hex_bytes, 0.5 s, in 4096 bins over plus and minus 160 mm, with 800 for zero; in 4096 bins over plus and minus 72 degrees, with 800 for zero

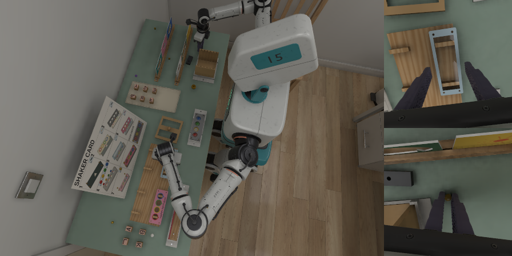R 91 1175 957, 0 100 0, 43 0 90, 14. L -80 1136 216, -1 100 0, 98 1 -20, 70. Base. Camera 1191, 3 94 33, 100 -3 0

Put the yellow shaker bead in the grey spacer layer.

7FF7FC6D4800800800E72800800800800800800744800800800
